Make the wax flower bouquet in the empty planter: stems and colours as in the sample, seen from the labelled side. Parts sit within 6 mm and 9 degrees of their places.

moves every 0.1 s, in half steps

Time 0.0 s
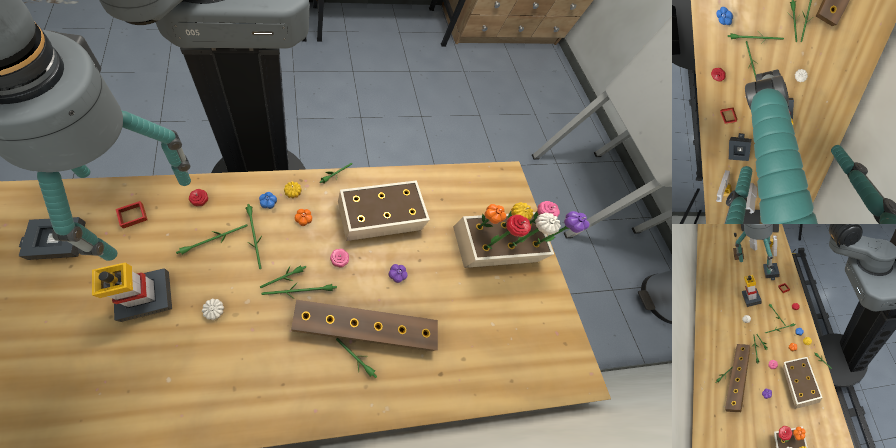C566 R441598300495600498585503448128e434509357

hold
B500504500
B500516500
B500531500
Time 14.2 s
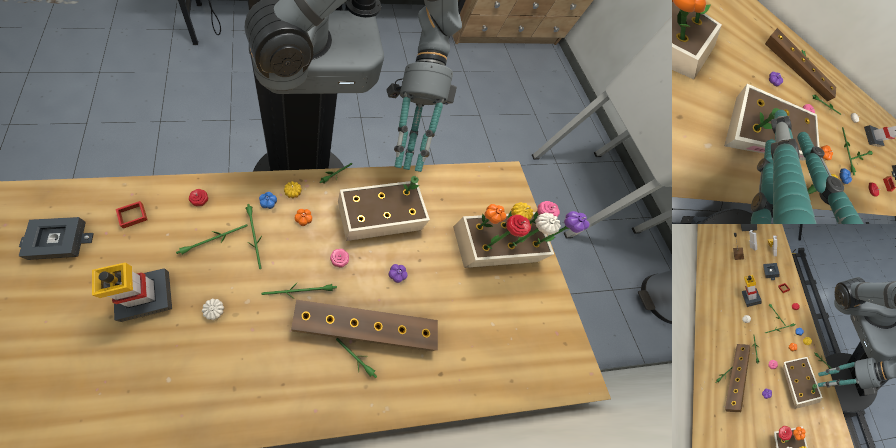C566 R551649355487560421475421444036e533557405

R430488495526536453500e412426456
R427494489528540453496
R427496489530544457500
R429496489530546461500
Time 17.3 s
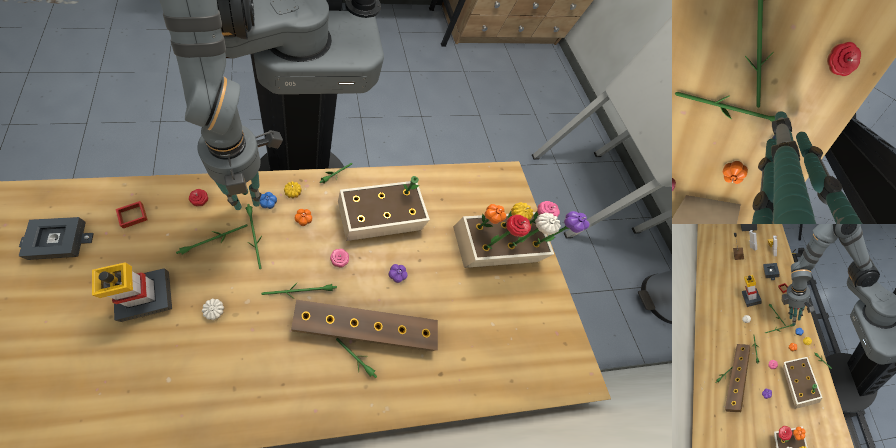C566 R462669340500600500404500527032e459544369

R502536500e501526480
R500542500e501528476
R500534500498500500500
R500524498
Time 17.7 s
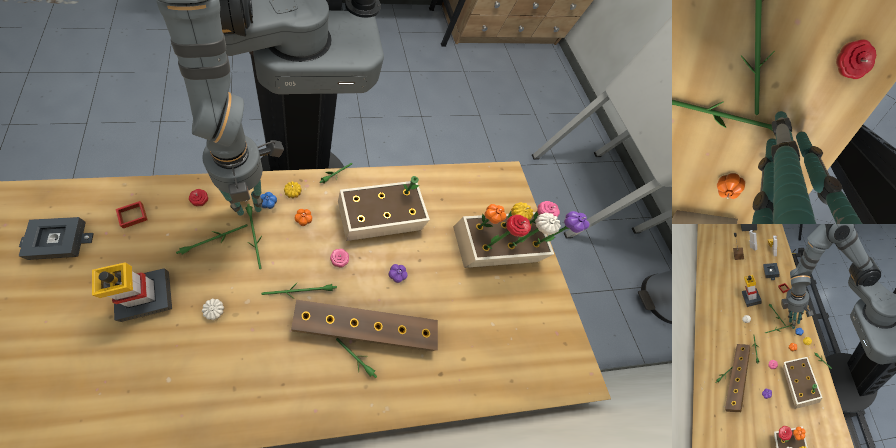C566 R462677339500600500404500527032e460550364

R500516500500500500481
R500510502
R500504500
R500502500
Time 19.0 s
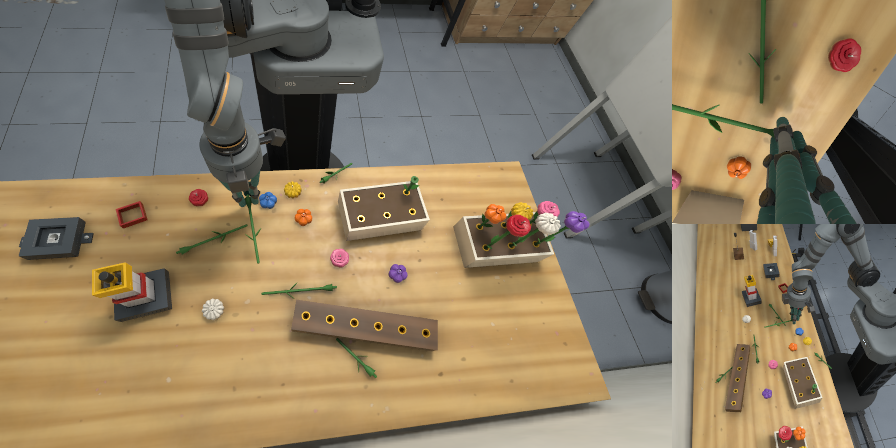C566 R464664339501600499404501528017e459542374

R548398500505518484500
R564408497507526476500
R574418497509532470500
R580428499513536465500
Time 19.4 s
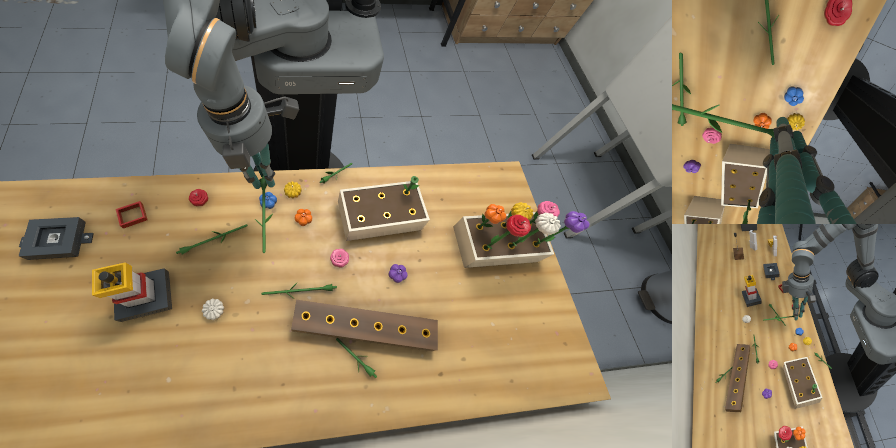C566 R477644339516599501412514545017e458536386

R584438498514538463500
R586448496518540461500
R586456494522542461500
R586464494524540461500
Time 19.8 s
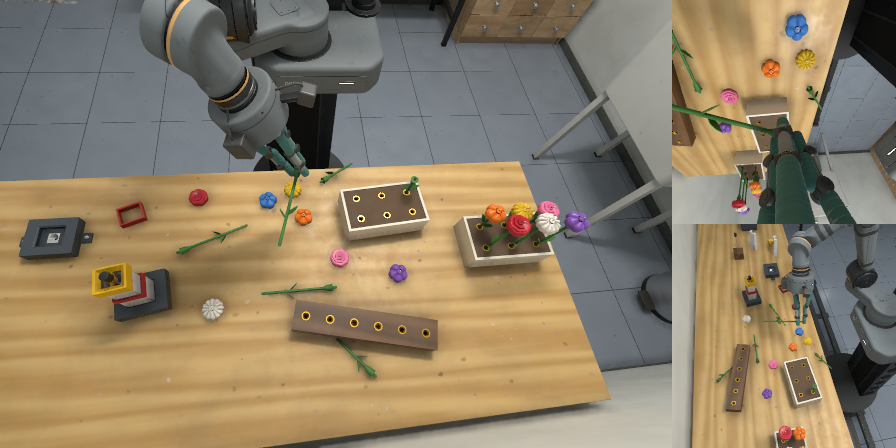C566 R495632339543590504435528571017e458536386

R586470496526538461500
R584478496528536461500
R582484496530534463500
R580490495534532462500e500522458
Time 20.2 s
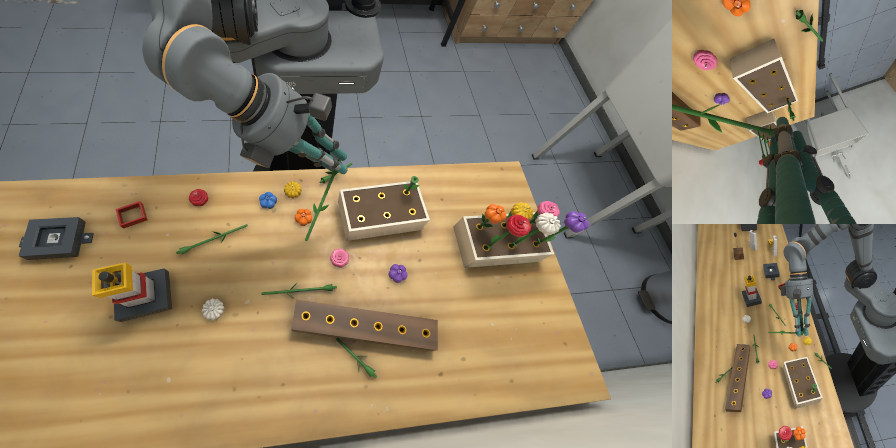C566 R513627338568573507464525590017e459538380

R582494494536532462500
R580498495538528462500
R582500494540526464500
R582500494544522464500
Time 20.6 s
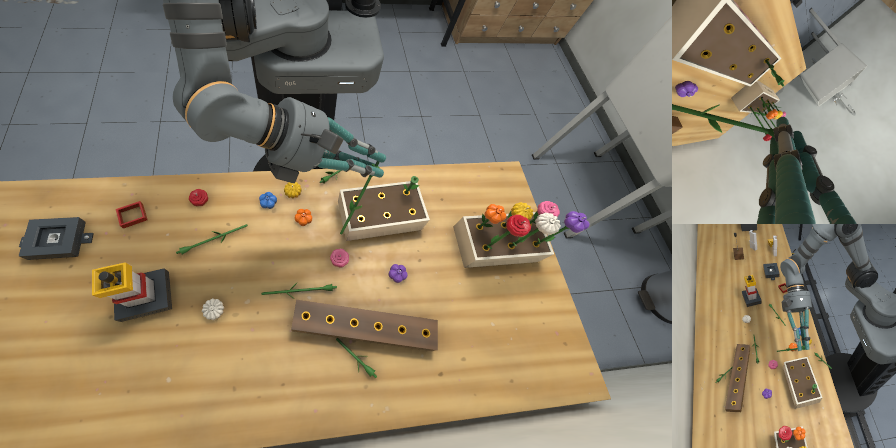C566 R530626336586550508488504599017e461544368

R580500497546520464500
R580500497546518464500
R578502495547514466500
R568502495543508468500
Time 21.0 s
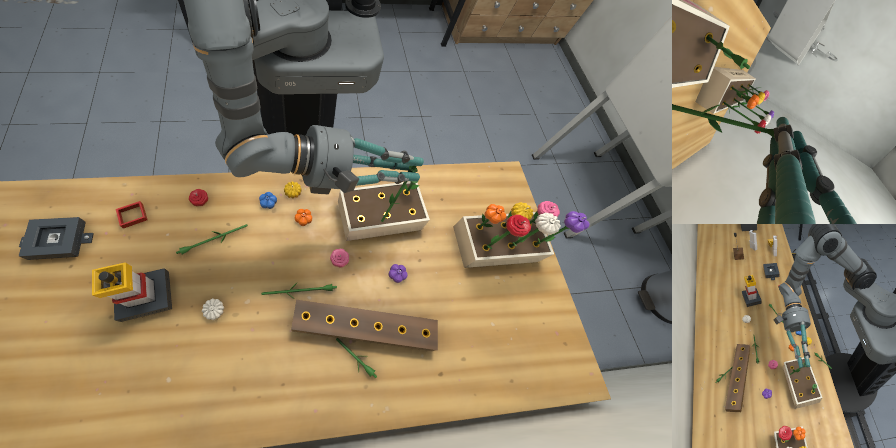C566 R547625335597522509497471596017e470556352

R558502495537506472500
R544502496527504481500
R530502501517502487500
R514500501510502494500
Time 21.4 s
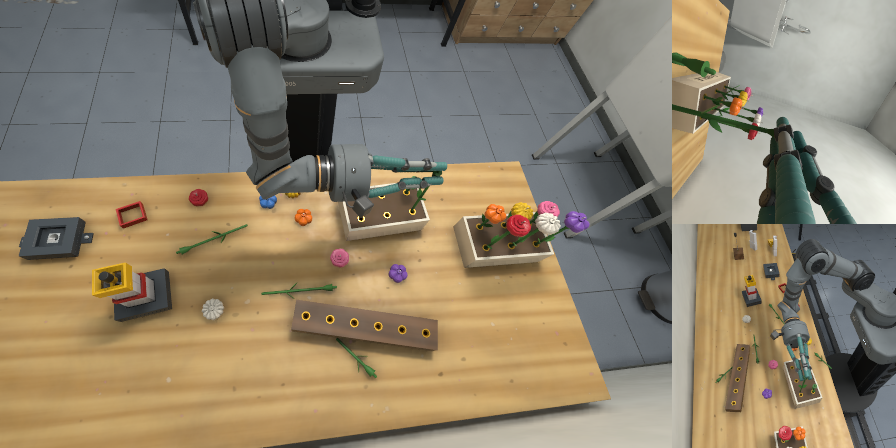C566 R557626334599504509493452588017e479567343

R504500500
R500500500500500500500
hold
R500502500
R500508500
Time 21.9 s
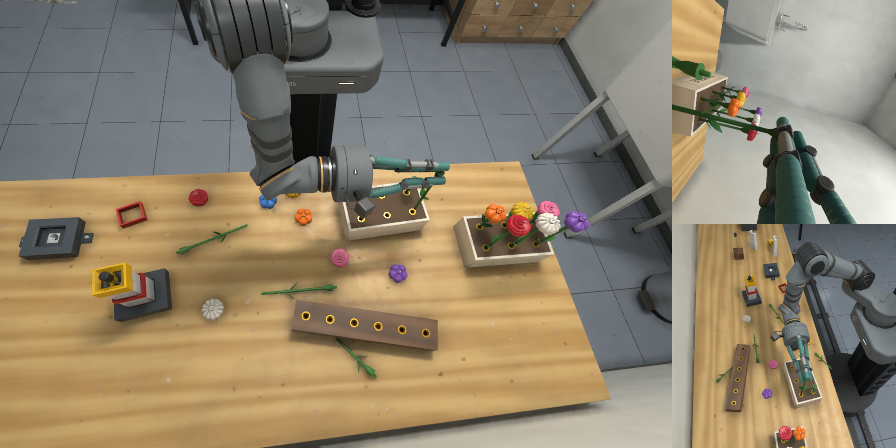C566 R558626334600503509493451587017e479567343

R500514500
R500518500
R498520500
R498526500
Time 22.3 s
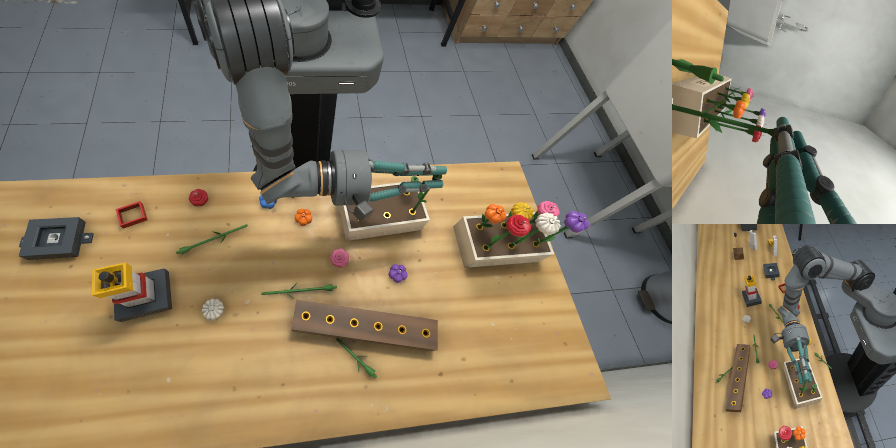C566 R558629334600503509493451587017e480571341

R500532500
R502536500
R500534500500500500500
R500524500
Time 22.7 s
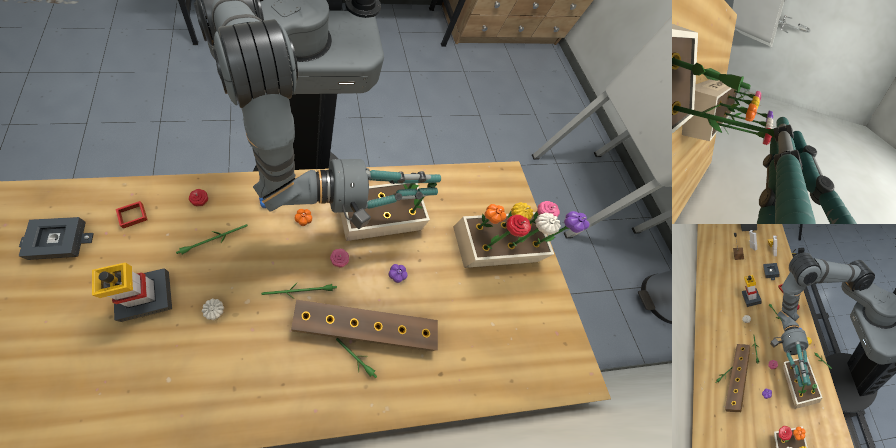C566 R558636334600502509493451587017e481577338

R500514500500500500500
R500506502
hold
hold
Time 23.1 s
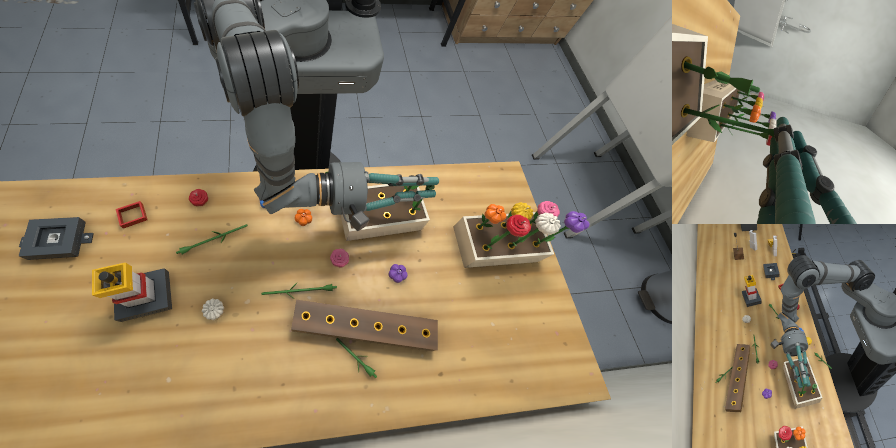C566 R558638334600502509493452587017e481579337

R500502500
R500502500500500500519
hold
hold
hold
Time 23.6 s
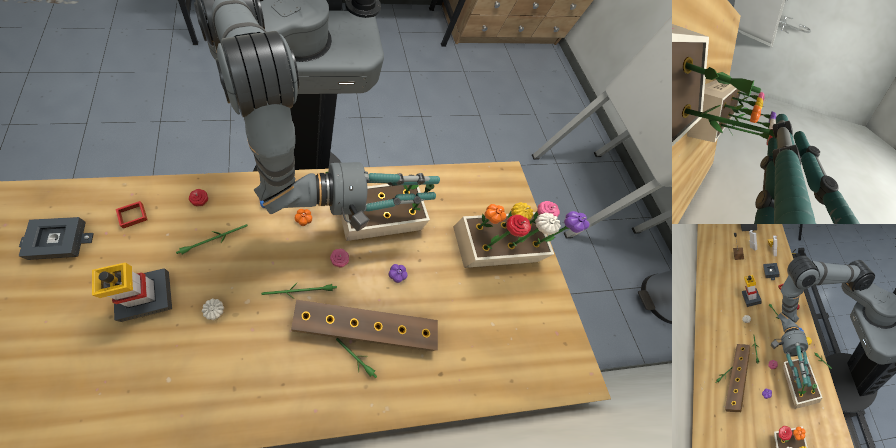C566 R558639334600502509493452587029e481579337

hold
hold
hold
hold
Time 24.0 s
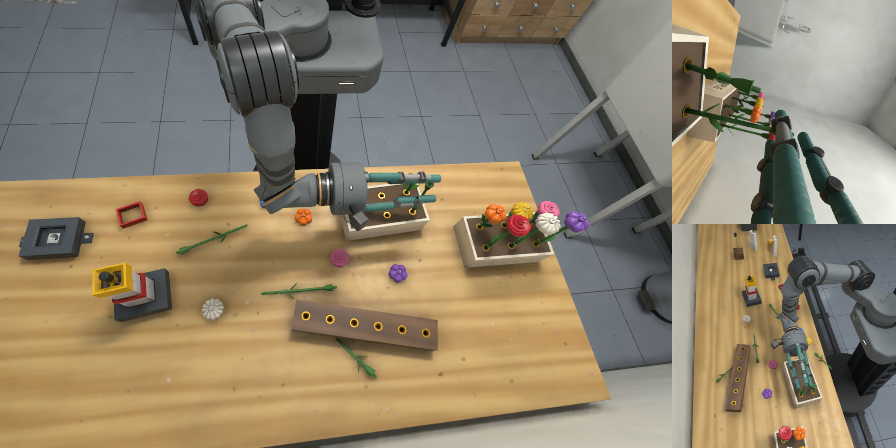C566 R558639334600502509493452587036e481579337

R472494499e472494507
R444488500500498504500e446482512
R423486513495492512500e431456523
R417488530491486522496
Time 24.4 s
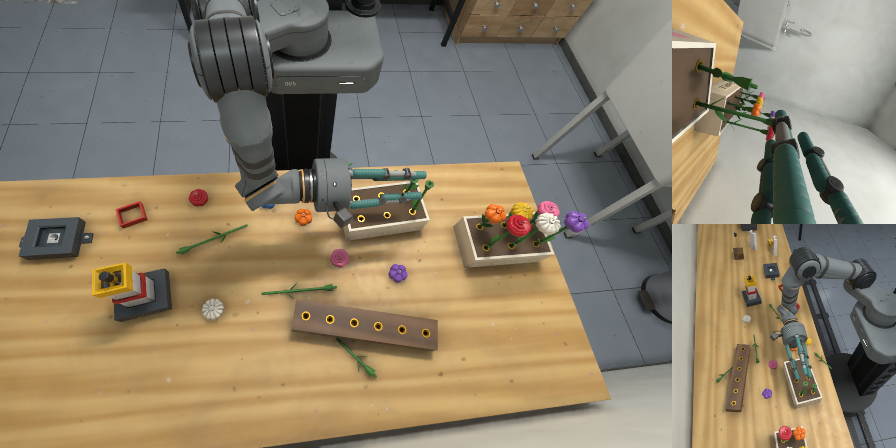C566 R547637335599506511493453588036e472575340

R424494537487480531500
R430496539485476535500
R434498539487476535500
R436502541487476535500
